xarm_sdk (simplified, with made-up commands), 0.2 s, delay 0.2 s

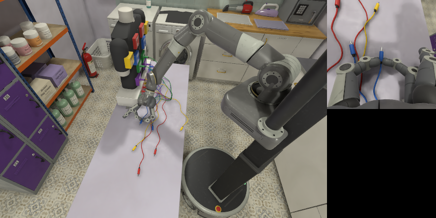R 479 416 25, -30 55 -78, 76 63 15, 4, tips 0 -15 158, 30 106 171, 0 12 161, -30 107 170. Base. Camera -99 689 887, 51 -39 -76, -58 -81 3
arm.set_servo_cartesian([478.6, 416.0, 24.5, 169.1, -37.2, 136.1])
arm.set_gripper_position(22)
arm.move_thumb(0.0, -15.3, 158.0)
arm.move_index(30.3, 105.7, 171.2)
arm.move_middle(0.0, 11.8, 160.9)
arm.move_ring(-30.3, 107.4, 169.9)
base.move(0.0, 0.0, 0.0)

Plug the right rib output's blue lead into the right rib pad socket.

arm.set_servo_cartesian([489.2, 386.4, 110.3, 168.5, -37.1, 118.3])
arm.set_gripper_position(0)
arm.move_thumb(0.0, -6.3, 153.0)
arm.move_index(30.3, 97.1, 175.5)
arm.move_middle(0.0, -4.2, 151.0)
arm.move_ring(-30.3, 96.4, 176.0)
